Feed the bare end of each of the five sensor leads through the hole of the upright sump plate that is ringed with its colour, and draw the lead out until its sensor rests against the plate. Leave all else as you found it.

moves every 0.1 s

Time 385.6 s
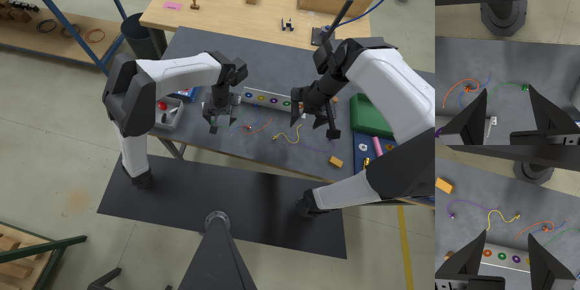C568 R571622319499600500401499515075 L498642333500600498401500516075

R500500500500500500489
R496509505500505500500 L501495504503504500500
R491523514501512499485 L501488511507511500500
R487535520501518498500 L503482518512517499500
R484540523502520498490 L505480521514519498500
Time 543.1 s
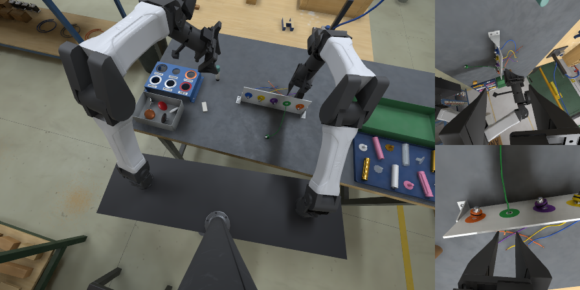C568 R582649374498599511415492552029 L498611380578562504515475596075

R497527498
R496523496498500501500
R497514497
R497508499500500501470
hold
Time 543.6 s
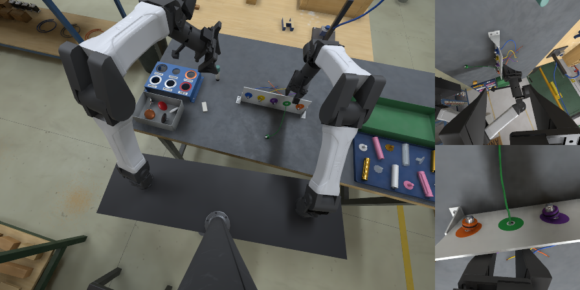C568 R581658373498599511415492552021 L498611380578562504515475596075

hold
hold
hold
hold
R502490503504502498500
R506480507507503495500
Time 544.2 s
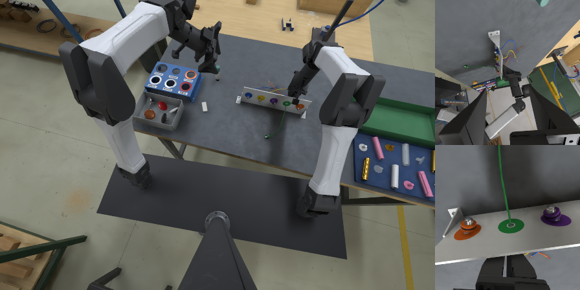C568 R582658373498599511415493552001 L498611380578562504515475596075

R508472509510503493500
R513468513513503492500
R520469516515503490500
R526474520516502489500
R532483522516502489500
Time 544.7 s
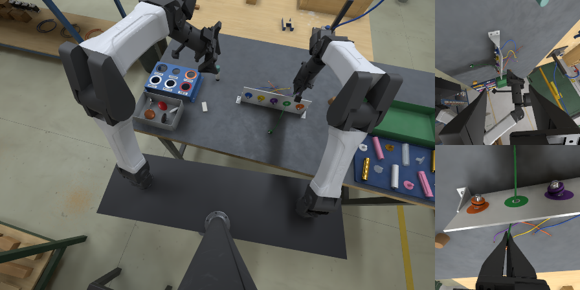C568 R588649379512595528416494554001 L498611380578562504515475596075

R536491522514503490500
R537501520511503491500
R537505521509503492500
R537505523509502492500
R536505526509502492500
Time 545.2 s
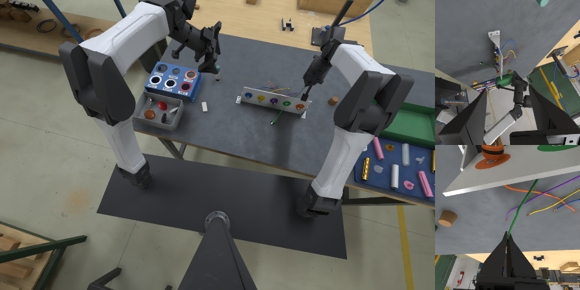C568 R603648389524587544418495556001 L498611380578562504515475596075

R536508526509502492500
R535510525508502493500
R533511523507502494500
R532508523506501494500
R528506520505501495500
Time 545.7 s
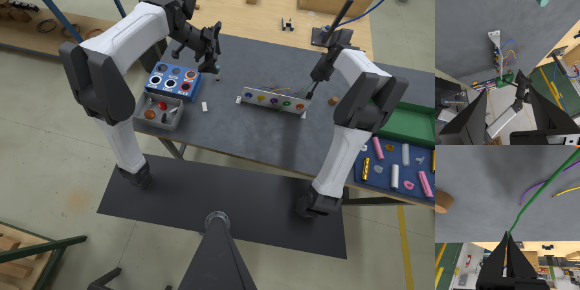C568 R616651399533578553418495558001 L498611380578562504515475596075

R524505517
R518506512
R513508508500500500500
R510510505
R510510506498499500500
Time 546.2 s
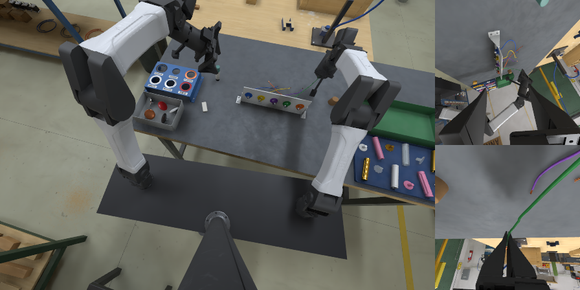C568 R623652405534576555419495558001 L498611380578562504515475596075

R511509506
R512508505
R511505504
R511502504501501499500
hold
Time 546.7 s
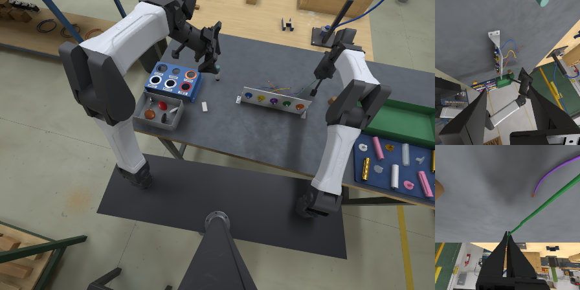C568 R623655406532578553418496557001 L498611380578562504515475596075

hold
R505516501500501501500
R499531499498501503518
R499532498498502503500
R501522497
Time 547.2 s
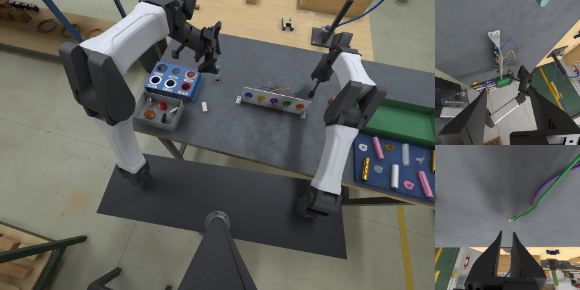C568 R622659406531580552418494557019 L498611380578562504515475596075

R501503496499501501500
R500488493500501500500
R499479489499501501500
R499473487499501501500
R500472493
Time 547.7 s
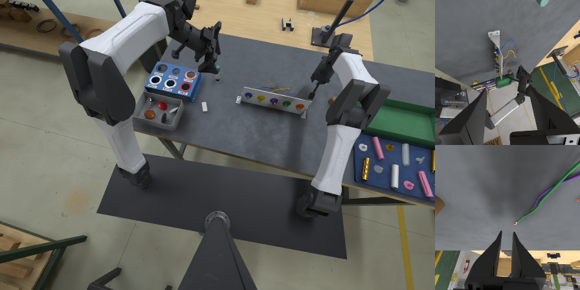C568 R622659403530582549418495557019 L498611380578562504515475596075

hold
hold
hold
R498475488500500500520
R495461477499500500536
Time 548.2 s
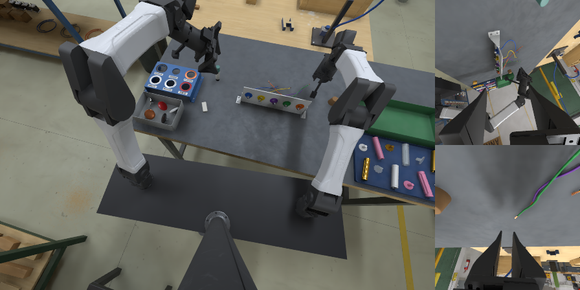C568 R621655401530581550418495557021 L498611380578562504515475596075

R496448470500496499500
R499442473503491498516
R501452474503485497500
R503466475502481496500
R505479476500479496500
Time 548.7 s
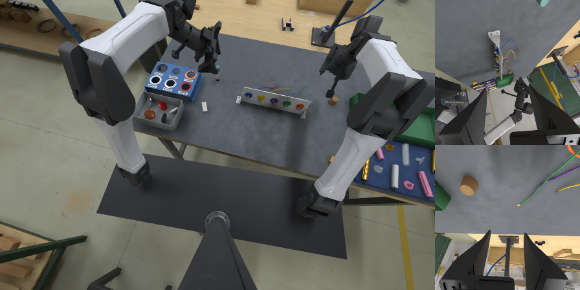C568 R620636390525580554411497546059 L498611380578562504515475596075

R505485478500479496500
R505485480501479495500
R506483481503479495500
R506481483504479495500
R506481483504479495500
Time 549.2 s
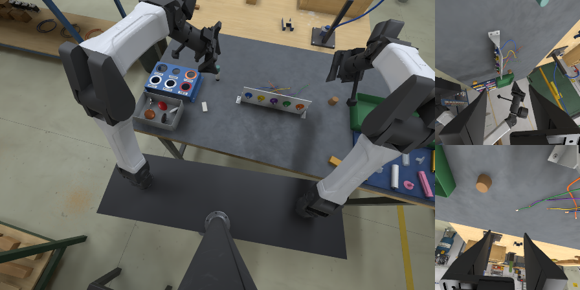C568 R622632380509580560401503511059 L498611380578562504515475596075

R505483481503479496500
R504486479502478497500
R503487478502478497500
R503488478502479497500
R503487479502479497500
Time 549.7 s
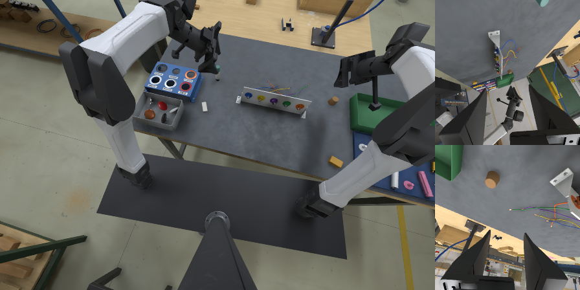C568 R624627372493577563403509477059 L498611380578562504515475596075

R504486479503479497500
R504483480504478497500
R506479482506478496500
R505480483506479497500
R506483484505479497500
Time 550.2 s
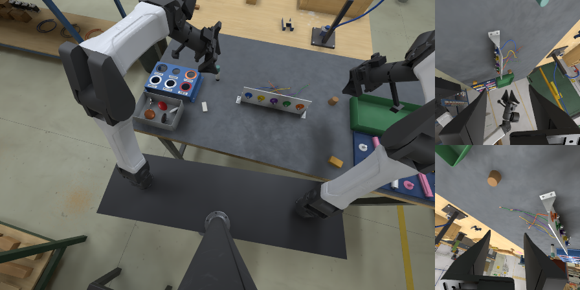C568 R627623363474576560417514447059 L498611380578562504515475596075

R506485484505479498500
R506488484505479499500
R506493483504479500500
R505497483503480500500
R504500489502486501500
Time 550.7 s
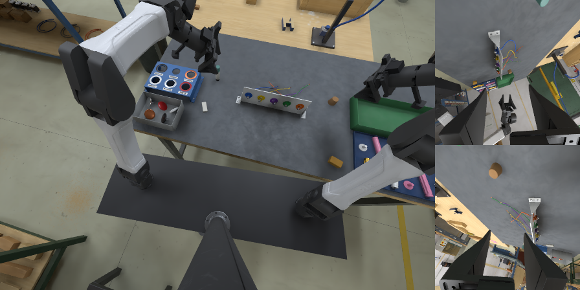C568 R629617355458573554439521424059 L498611380578562504515475596075

R502500495501493501500
hold
hold
hold
hold
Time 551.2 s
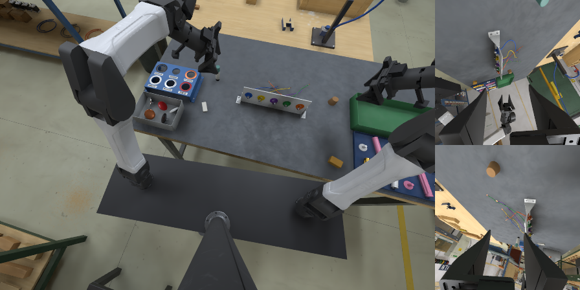C568 R629617354455572552444522420059 L498611380578562504515475596075

hold
hold
hold
hold
hold
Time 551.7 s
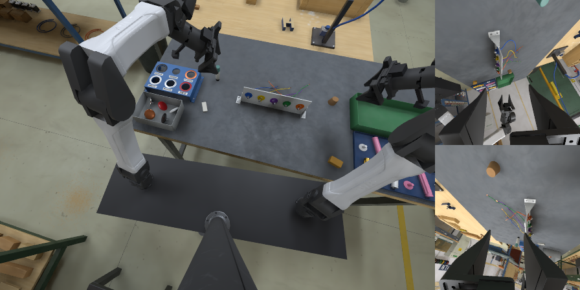C568 R629617354455572552444522420059 L498611380578562504515475596075

done
